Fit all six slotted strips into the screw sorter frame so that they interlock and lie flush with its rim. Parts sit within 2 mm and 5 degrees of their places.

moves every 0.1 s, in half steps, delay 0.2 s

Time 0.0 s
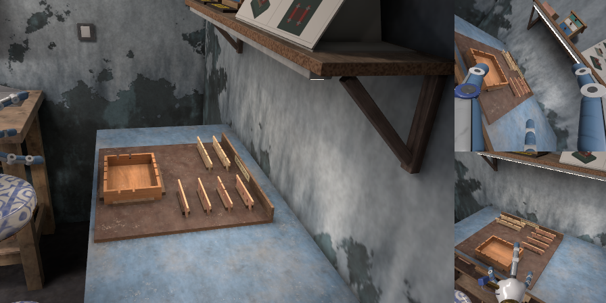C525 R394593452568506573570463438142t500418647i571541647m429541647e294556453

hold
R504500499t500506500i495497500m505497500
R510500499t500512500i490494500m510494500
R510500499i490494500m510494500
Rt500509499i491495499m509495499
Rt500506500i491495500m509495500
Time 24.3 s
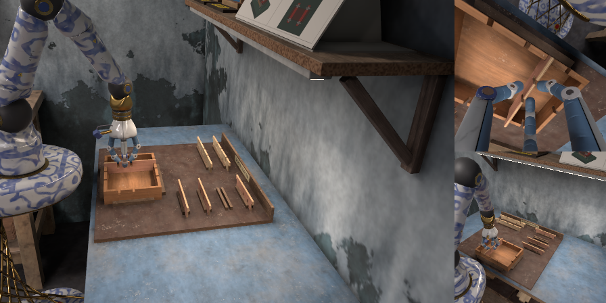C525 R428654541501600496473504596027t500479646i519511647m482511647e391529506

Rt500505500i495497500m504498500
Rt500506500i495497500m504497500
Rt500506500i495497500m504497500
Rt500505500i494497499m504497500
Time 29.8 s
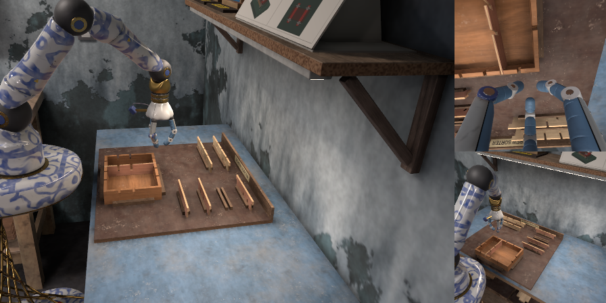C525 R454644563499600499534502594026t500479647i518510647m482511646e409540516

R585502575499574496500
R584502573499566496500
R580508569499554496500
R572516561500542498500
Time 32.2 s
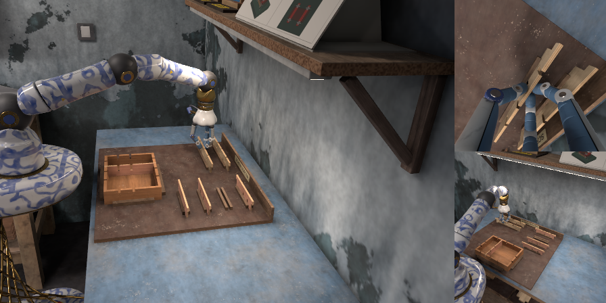C525 R492658593499600499597501526008t500486647i510506647m491506647e429579546

Rt500517491i481489488m518489486
Rt500525484i472484477m527483475
Rt500527482i472484475m528482473
R500496500t500526483i473484476m527483474
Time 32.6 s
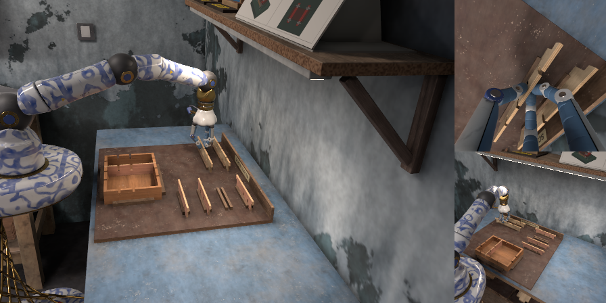C525 R492658593499600499597501526003t500487647i508505645m496504646e429579546

R502478500t500525484i474484477
R500454500
R498426498
R490412492
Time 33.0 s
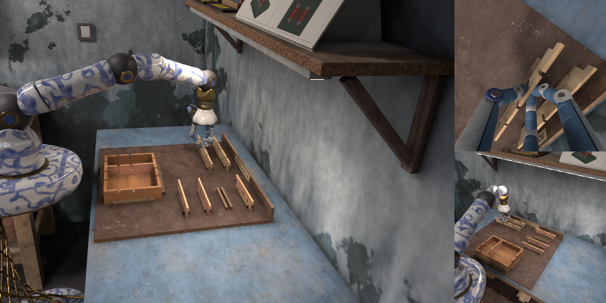C525 R491658593499600499597501525001t500488646i506504644m496504645e428578546

R465426470500500502500e479422455
R436454448502500502500
R419476431502500502500
R412492428503500504500
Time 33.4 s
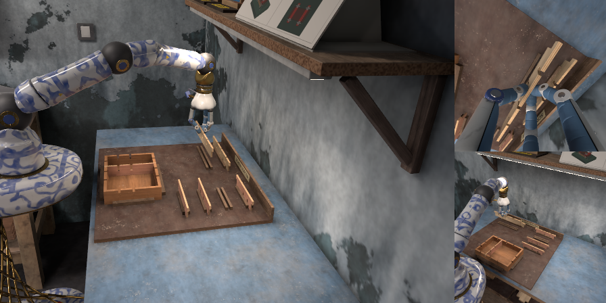C525 R488641590499600500597501526001t500488646i506504644m497504645e425567542

R411500426503500504500
R411500426505500503500
R409498425505500503500
R409498425505500505500
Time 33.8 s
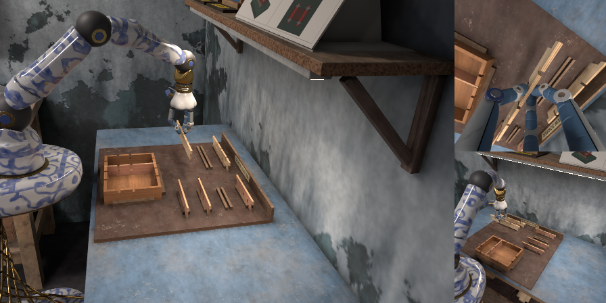C525 R473638578499600502597501526001t500488646i506504644m497504645e414545527

R409498427
R411500426503500504500
R411500426503500504500
R411498426505500503500
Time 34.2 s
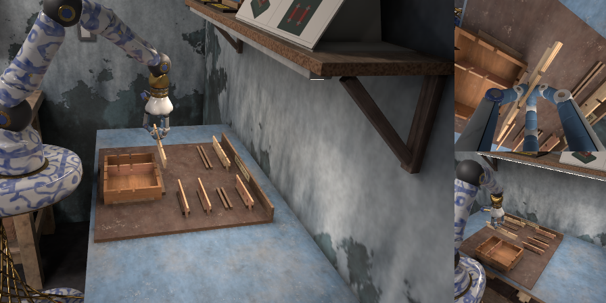C525 R451638560498600506597501526001t500488646i506504644m497504645e398532517

R414498430503500504500
R419502435503500504500
R441512453
R466520472
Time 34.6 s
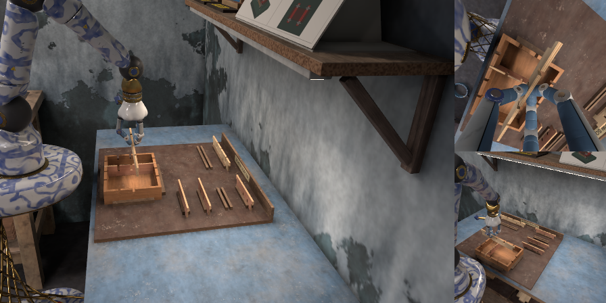C525 R432638545497600508596501526001t500488646i506504644m497504645e379524512

R485516487
hold
hold
hold
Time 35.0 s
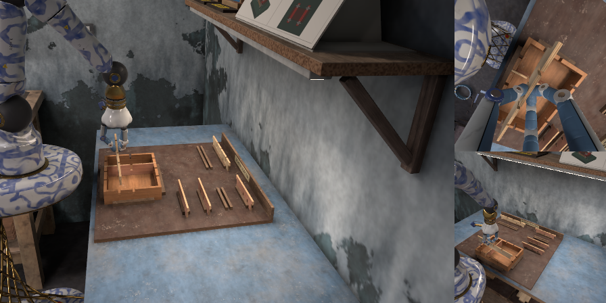C525 R423641539496599509596502526001t500488646i506504644m497504645e372523512

hold
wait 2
R502502498498502500500
R504506497496504499500
R504508497495506497500
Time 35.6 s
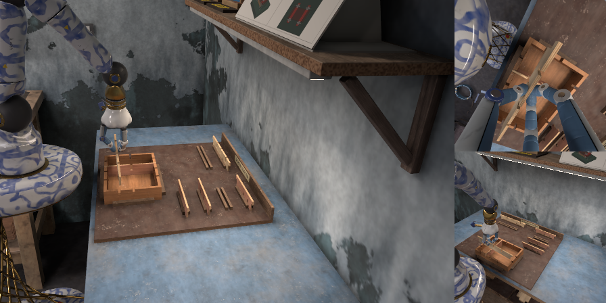C525 R423642538495599509596502526001t500488646i506504644m497504645e372523512

R503510495
R501514496498504498500
R502520498
R498522502500500500500
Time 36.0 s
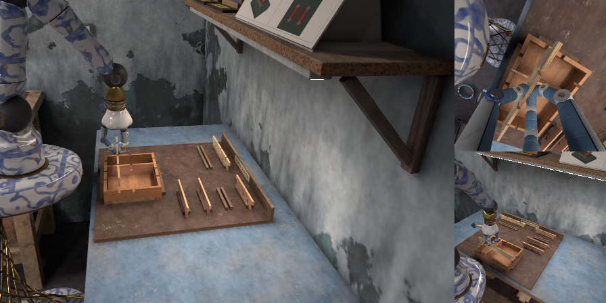C525 R424643538497600507597502523001t500488646i506504644m497504645e374523512

R498520502
R500512498
R502506498498500498500
R500506498496500499500
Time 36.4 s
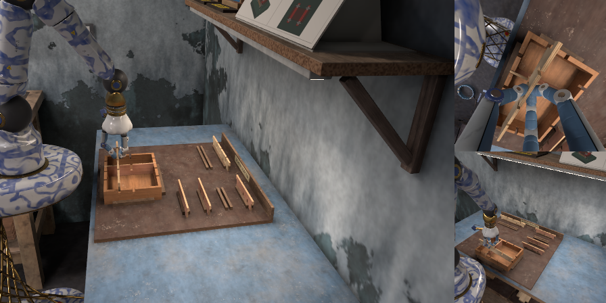C525 R424648538497600506597502523001t500488646i506504644m497504645e378524511

R500508500494500499500
R500508500493500497500
R500510500493500497500m526483475
R500510500493500497500
